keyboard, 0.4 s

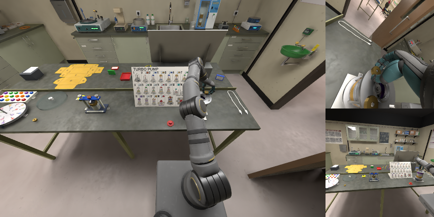R 297 490 556, 5 100 -1, 95 -5 -32, 23, tips 12 21 104, 20 57 105, 5 56 105. Base. Head 0 50. Camera 687, 0 77 64, 100 0 0

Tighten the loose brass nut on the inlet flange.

> d1 r4 q26 z10 thumb 0 -5 0 index 0 5 0 middle 0 5 1
